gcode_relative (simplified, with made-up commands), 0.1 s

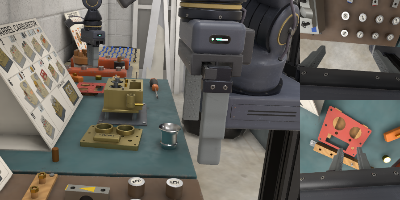R 502 -295 885, 0 0 -100, 55 -83 0, 29. L 260 587 989, 0 0 -100, 0 -100 0, 110. Base. Camera 331 936 1128, -4 -95 -30, -100 3 5

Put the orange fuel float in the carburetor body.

T1 G91 G1 X12.8 Y-17.5 Z-4.7 A0.1 B0.1 C2.5 S29.4
T2 G91 G1 X0.1 Y-0.4 Z0.2
